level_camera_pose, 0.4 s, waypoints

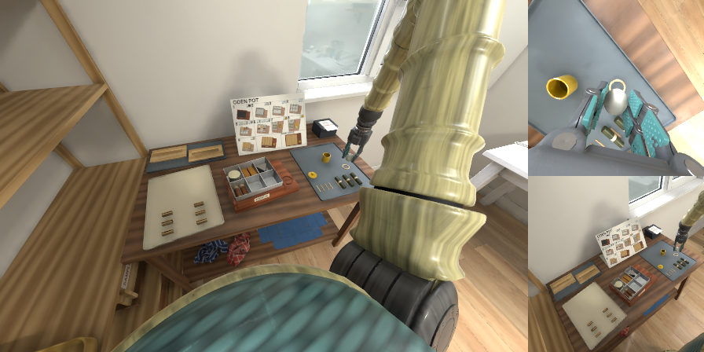R 436 566 694, -1 100 1, 74 1 -67, 36. Head -33 46. Camera 652, 0 72 70, 100 0 0
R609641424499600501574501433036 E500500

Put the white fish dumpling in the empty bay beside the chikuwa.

R594625418499600500570501428034 E501500
